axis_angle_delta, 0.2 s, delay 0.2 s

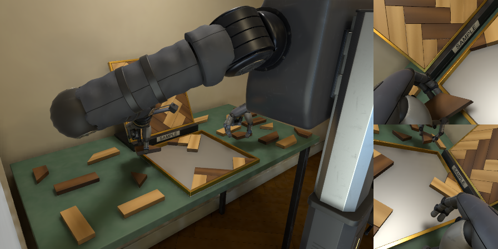R 329 -168 875, -8 10 -99, 76 65 0, 51, tips 15 13 124, 24 80 126, 6 79 125, -10 41 65, -22 40 58. L 492 173 875, 0 0 -100, -93 38 0, 39, tips 15 -19 124, 24 -74 125, 6 -73 125, -10 -42 56, -22 -42 51. Base. Camera -255 657 1339, 67 -63 -39, -68 -73 1

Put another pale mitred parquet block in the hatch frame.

right position: 7.2 -8.4 0.0; rotation: -0.75 -0.55 -0.37 2.6; gripper: 5.1; thumb: 0.0 0.1 0.0; index: 0.0 0.0 0.0; middle: 0.0 0.0 0.0; ring: 0.0 -0.1 0.1; little: 0.0 0.0 0.1
left position: -6.4 -9.0 0.0; rotation: 0.00 0.06 -1.00 8.3; gripper: 2.5; thumb: 0.1 -1.5 -0.3; index: -0.1 0.8 -0.2; middle: 0.0 0.7 -0.2; ring: 0.0 -0.1 -0.1; little: 0.1 0.1 0.1
base: 0.0 0.0 0.0
